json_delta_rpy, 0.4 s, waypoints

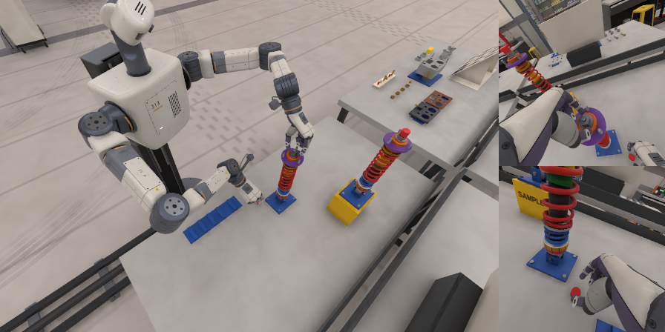R 517 35 56, 12 32 -94, 94 -34 0, 21, tips 15 22 124, 15 72 125, 6 43 74, -10 40 66, -21 39 60. L 610 103 368, -3 -25 -97, -99 12 1, 16, tips 15 -25 124, 15 -69 125, 6 -43 74, -10 -40 66, -21 -39 59. Base. Camera 721 -455 987, -28 54 -80, 87 49 3

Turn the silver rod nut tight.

{"right": {"position": {"x": 0.4, "y": -0.4, "z": -0.2}, "rotation": {"roll": 0.4, "pitch": 0.2, "yaw": 0.0}, "thumb": {"thumb_x": 0.1, "thumb_y": -0.9, "thumb_z": 0.0}, "index": {"index_x": -0.2, "index_y": 0.1, "index_z": 0.0}, "middle": {"middle_x": -0.1, "middle_y": 0.1, "middle_z": -0.9}, "ring": {"ring_x": -0.2, "ring_y": 0.2, "ring_z": -0.4}, "little": {"little_x": 0.8, "little_y": 0.0, "little_z": 0.2}}, "left": {"rotation": {"roll": -0.1, "pitch": -0.3, "yaw": 36.8}, "grip": 0.10, "thumb": {"thumb_x": 0.4, "thumb_y": -5.0, "thumb_z": 0.0}, "index": {"index_x": 0.1, "index_y": 1.2, "index_z": 0.2}, "middle": {"middle_x": 0.0, "middle_y": -0.1, "middle_z": 0.3}, "ring": {"ring_x": 0.4, "ring_y": 0.1, "ring_z": 0.2}, "little": {"little_x": 0.5, "little_y": -0.1, "little_z": 0.4}}}
